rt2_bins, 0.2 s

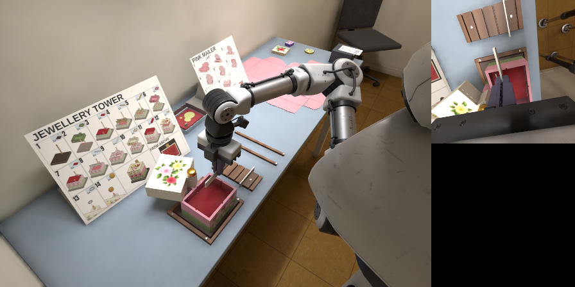R 538 140 937, 0 0 -100, -92 -38 0, 2. Base. Camera 112 413 1525, 62 -38 -69, -51 -86 1

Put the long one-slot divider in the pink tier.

0 114 150 125 127 129 128 255 128 128 128
